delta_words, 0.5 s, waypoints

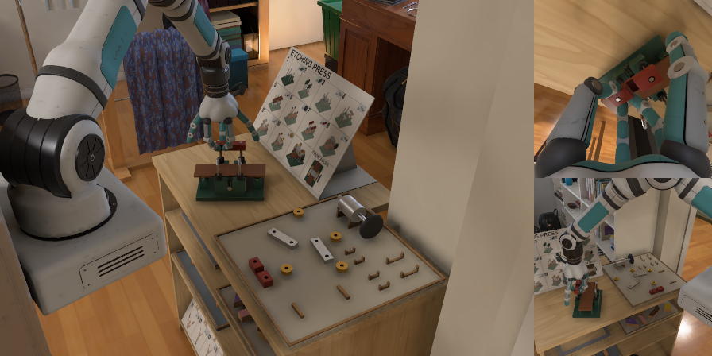R -124 721 1256, 3 100 2, -1 2 -100, 19, tips 0 -19 147, 90 -29 145, 10 13 146, -10 13 145, -89 -29 145. Base. Camera 842, 0 55 83, 100 1 0

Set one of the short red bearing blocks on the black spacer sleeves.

R away 2 tipaway 0 close 15t500519489i500500500m504486495r496487496l500500500 B500500500
